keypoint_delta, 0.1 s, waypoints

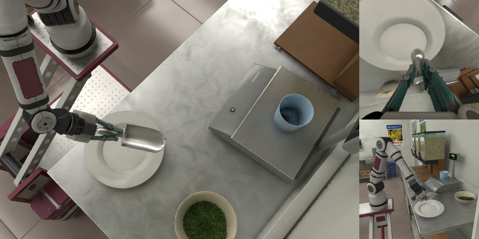R -207 995 274, 62 79 4, 27 -25 93, 17. Camera 1115, 0 95 31, 100 0 0

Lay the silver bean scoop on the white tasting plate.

R447552496505493498494507468
